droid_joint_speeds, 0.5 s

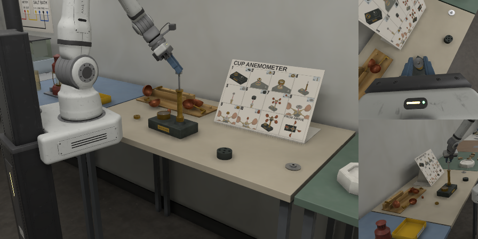R joints -10 4 139 -69 33 -67, 468 -44 275, 43 -44 -79, -71 -70 0, 27. Torso joints 606. Base. Camera -444 -1187 594, 58 74 -34, 78 -63 -2

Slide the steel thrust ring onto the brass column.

[0.00, 0.05, 0.02, -0.11, -0.02, 0.13, 1.00, 0.000, 0.000, 0.000, 0.000]
